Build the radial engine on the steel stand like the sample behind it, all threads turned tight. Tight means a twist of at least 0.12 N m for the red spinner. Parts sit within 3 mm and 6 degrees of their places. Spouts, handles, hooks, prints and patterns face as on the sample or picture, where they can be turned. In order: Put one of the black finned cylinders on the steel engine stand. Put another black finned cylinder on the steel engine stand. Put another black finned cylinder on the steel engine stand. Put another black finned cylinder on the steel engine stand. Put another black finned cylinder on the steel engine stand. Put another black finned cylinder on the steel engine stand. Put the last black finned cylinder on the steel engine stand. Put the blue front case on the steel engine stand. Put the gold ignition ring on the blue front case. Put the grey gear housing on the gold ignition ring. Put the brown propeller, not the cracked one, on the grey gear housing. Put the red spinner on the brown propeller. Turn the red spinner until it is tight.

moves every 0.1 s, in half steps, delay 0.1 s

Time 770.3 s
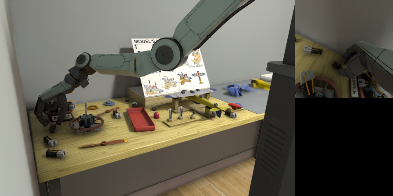C518 R408592449490599496405489470027t519533649i531580650m508579650r486549579e517521428

R500508500
hold
hold
hold
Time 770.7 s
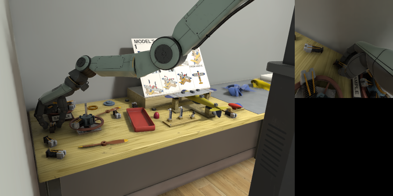C518 R408594449490599496405489470027t519533649i531580650m508579650r486549579e516521428

Rt500505500i500497500m500497500
Rt500506500i500496500m500495500
Rt500506500i500496500
Rt500503500i500495500m500499500
Rt500500499i500496500m500501500
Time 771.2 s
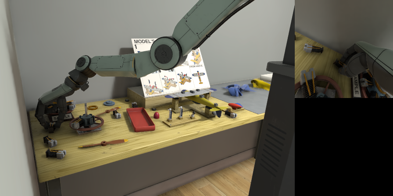C518 R408594449490599496405489470019t519538649i531576650m508576650r486549579e516521428

Rt500503499i499500500m500499500
Rt501516495i499496498m499492497r500500499
Rt503528491i498490496m499487495r500500496
Rt504535486i498484494m499483493
